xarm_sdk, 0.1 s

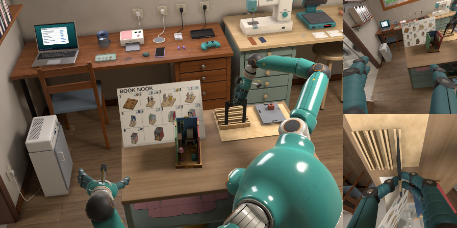R 417 -529 1037, 28 21 -94, -63 78 -2, 0, tips 0 -8 145, 12 9 146, -12 9 146. L 464 361 1271, 62 -66 -43, -78 -56 -26, 126, tips 0 75 145, 12 -74 147, -12 -74 147. Base. Camera -247 941 2152, 47 -65 -59, -83 -55 -7
right.set_servo_cartesian([417.2, -528.5, 1037.0, -179.0, 20.6, -140.6])
right.set_gripper_position(1)
right.move_thumb(0.0, -8.3, 145.1)
right.move_index(11.5, 8.8, 146.3)
right.move_middle(-11.5, 9.0, 146.1)
left.set_servo_cartesian([463.6, 360.6, 1270.7, -148.3, -60.0, -82.4])
left.set_gripper_position(850)
left.move_thumb(0.0, 75.1, 145.4)
left.move_index(11.5, -74.1, 146.5)
left.move_middle(-11.5, -74.1, 146.5)
base.move(0.0, 0.0, 0.0)

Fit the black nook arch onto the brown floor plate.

right.set_servo_cartesian([416.4, -527.4, 1056.0, -178.9, 20.6, -140.6])
right.set_gripper_position(0)
right.move_thumb(0.0, 13.7, 132.7)
right.move_index(11.5, -8.9, 137.9)
right.move_middle(-11.5, -7.5, 138.4)
left.set_servo_cartesian([463.6, 360.4, 1270.8, -148.3, -60.0, -82.4])
